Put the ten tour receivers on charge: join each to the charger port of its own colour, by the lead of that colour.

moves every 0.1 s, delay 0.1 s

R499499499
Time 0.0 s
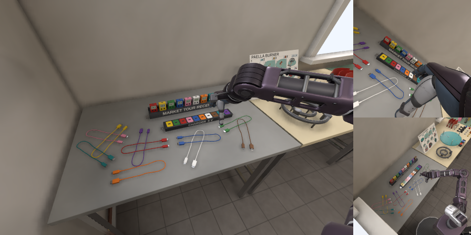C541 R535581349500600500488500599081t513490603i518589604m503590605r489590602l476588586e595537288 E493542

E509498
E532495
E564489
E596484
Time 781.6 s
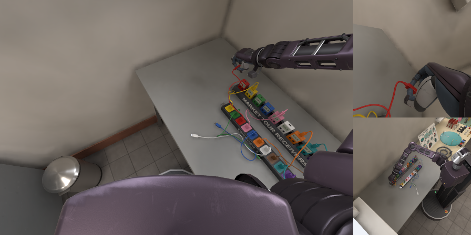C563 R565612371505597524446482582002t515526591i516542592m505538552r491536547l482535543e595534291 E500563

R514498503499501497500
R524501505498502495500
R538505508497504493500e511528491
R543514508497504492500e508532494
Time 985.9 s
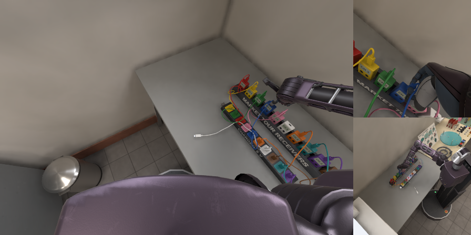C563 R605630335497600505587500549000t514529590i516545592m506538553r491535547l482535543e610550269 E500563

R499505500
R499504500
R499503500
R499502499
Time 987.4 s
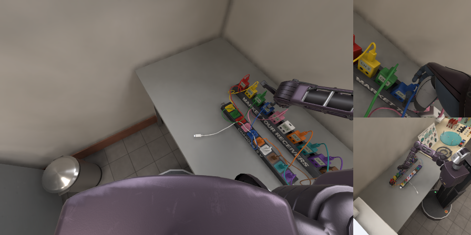C563 R605632334499600505587498549015t514520591i514558591m505537561r491534555l482533550e609551270 E500563

R499499499500478496500
R500498499500470497500
R500498499500464498500
R500498499500461499500
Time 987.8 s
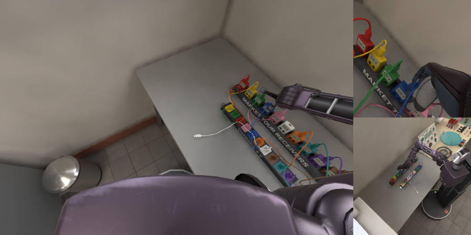C563 R605633334503600504571495570014t514520591i514558591m505536562r491534556l482533550e611553264 E500563

R500497499500463500500
R499496500500468500500
R499493501501476500500
R499491501501483500500
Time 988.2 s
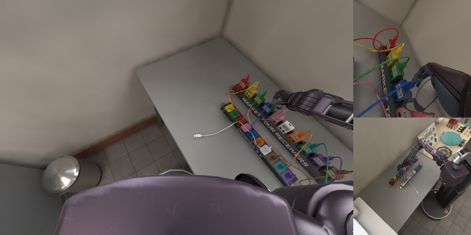C563 R605632334501600505525495597014t514520591i514558591m505536562r491534556l482533550e614552255 E500563

R500490501500489500500
R499490500500493500500
hold
hold
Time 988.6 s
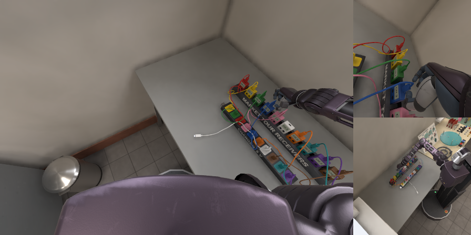C563 R605628334501600506511494599014t514520591i514558591m505536562r491534556l482533550e614551253 E500563

hold
R499483500t500501500i500499500
R496468499500498500500
R485460494500492500500
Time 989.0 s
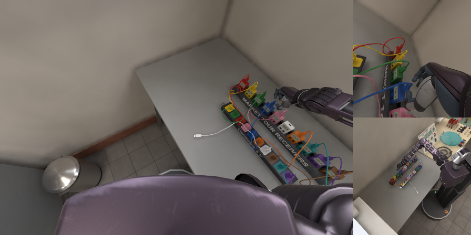C563 R605626334501600506511494599014t514521591i514558591m505536562r491534556l482533550e614551251 E500563

R472465489499484500500
R463478487499475499500
R459490487499467500500
R460498487499463500500
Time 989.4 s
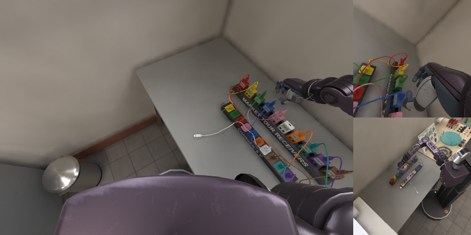C563 R596613331500600505491495599013t514521591i514558591m505536562r491534556l482533550e615550244 E500563

R463500488500463500500
R464501489500462500500
R466501489500462500500
R467500489499462500500
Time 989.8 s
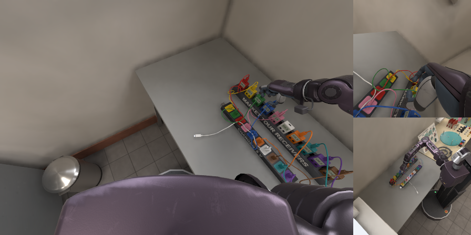C563 R581612326498600504444495583013t514521591i514558591m505536562r491534556l482533550e615550246 E500563

R468500490499462500500
R469501490500462500500
R470502490500463500500e495497529
R470504490500463500500e493496533
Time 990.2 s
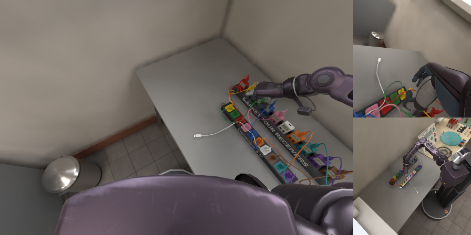C563 R569612322497600502410496544013t514521591i514558591m505536562r491534556l482533550e614549254 E500563

R470506491500462500500e490496536
R471509491500462499500
R472511492500462499500
R473513492500463499500
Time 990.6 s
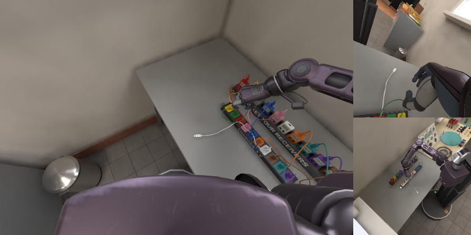C563 R558615318496600500400496494013t514521591i514558591m505536562r491534556l482533550e610548268 E500563

R473515492500463500500
R473516491500463500500e476505539
R473517491500463499500
R472517491500463499500
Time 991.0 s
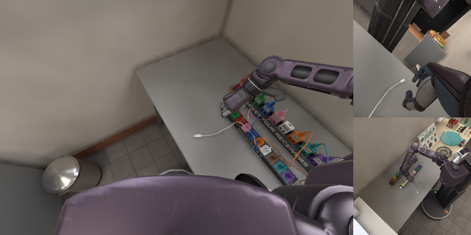C563 R547621315497600499416497446013t514521591i514558591m505536562r491534556l482533550e602550283 E500563

R471518491500463499500
R470519490500463500500e462509536
R468520489500463500500e457502536
R466522489501463500500e452505534
